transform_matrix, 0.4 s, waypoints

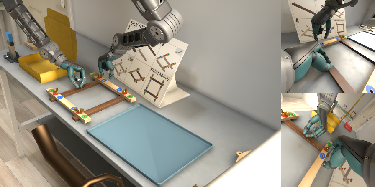R 149 42 855, 0 0 -100, -29 96 0, 24, tips 15 21 124, 13 78 126, 6 43 74, -10 40 66. L 16 66 824, -12 -62 -78, -98 19 0, 0, tips 20 -37 123, 17 -53 122, 7 -43 73, -10 -41 65. Base. Camera -456 -1268 1599, 45 74 -51, 85 -52 0
right matrix: -0.957 -0.289 0.002 0.149 -0.289 0.957 0.001 0.042 -0.002 0.000 -1.000 0.855; gripper: 0.024; thumb: 0.015 0.021 0.124; index: 0.013 0.078 0.126; middle: 0.006 0.043 0.074; ring: -0.010 0.040 0.066
left matrix: -0.144 -0.983 -0.116 0.016 -0.765 0.185 -0.616 0.066 0.627 0.000 -0.779 0.824; gripper: 0.000; thumb: 0.020 -0.037 0.123; index: 0.017 -0.053 0.122; middle: 0.007 -0.043 0.073; ring: -0.010 -0.041 0.065
base: 0.000 0.000 0.000

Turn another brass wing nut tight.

right matrix: -0.957 -0.290 0.000 0.119 -0.290 0.957 -0.002 0.058 0.000 -0.002 -1.000 0.855; gripper: 0.020; thumb: 0.016 0.021 0.124; index: 0.015 0.070 0.125; middle: 0.006 0.044 0.075
left matrix: -0.143 -0.983 -0.119 0.014 -0.774 0.186 -0.605 0.067 0.616 0.006 -0.787 0.815; gripper: 0.006; thumb: 0.015 -0.032 0.124; index: 0.015 -0.062 0.125; middle: 0.007 -0.044 0.073; ring: -0.010 -0.041 0.064
